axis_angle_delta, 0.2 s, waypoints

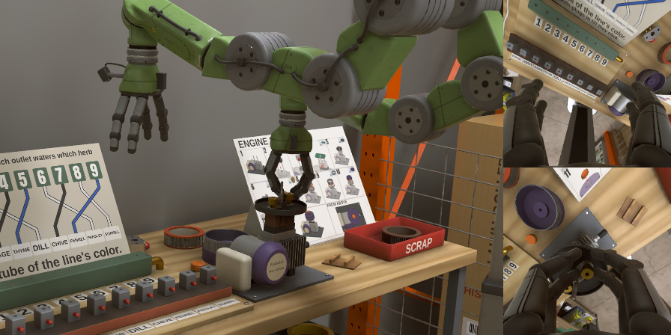R 445 -274 193, -1 1 -100, -87 -50 0, 13, tips 18 -15 146, 18 13 145, -18 17 146, -18 -17 146. L 628 50 332, 0 0 -100, 14 -99 0, 126, tips 18 74 147, 18 -74 147, -18 -74 147, -18 74 147. Base. Camera -265 1408 635, 42 -88 -21, -90 -44 5

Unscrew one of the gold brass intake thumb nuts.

right position: -0.3 -0.1 0.0; rotation: -0.03 -0.03 -1.00 11.0; gripper: 2.2; thumb: 0.0 -0.4 0.0; index: 0.0 0.6 0.2; middle: 0.0 0.3 0.1; ring: 0.0 -0.2 0.0
left position: 0.0 0.0 0.0; rotation: -0.41 0.35 -0.84 0.8
base: 0.0 -0.1 0.0
